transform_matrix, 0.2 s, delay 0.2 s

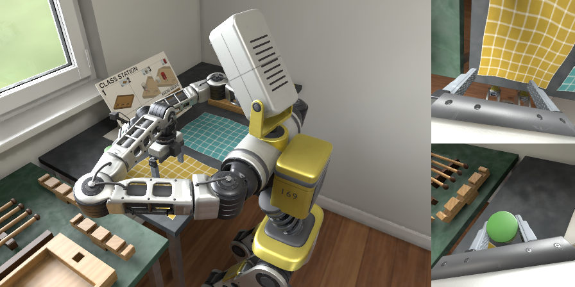R 591 129 957, 53 49 -69, 68 -73 -1, 52. L 320 119 1004, 0 0 -100, 0 -100 0, 110. Base. Camera -200 670 1660, 42 -68 -60, -85 -53 0
right matrix: 0.512 0.679 0.526 0.591 0.469 -0.734 0.492 0.129 0.720 -0.005 -0.694 0.957; gripper: 0.052
left matrix: 1.000 0.001 -0.001 0.320 0.001 -1.000 -0.001 0.119 -0.001 0.001 -1.000 1.004; gripper: 0.110
base: 0.000 0.000 0.000

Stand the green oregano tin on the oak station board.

right matrix: 0.555 0.608 0.568 0.567 0.422 -0.794 0.438 0.029 0.717 -0.003 -0.697 0.971; gripper: 0.033
left matrix: 1.000 0.001 0.000 0.320 0.001 -1.000 0.000 0.119 0.000 0.000 -1.000 1.005
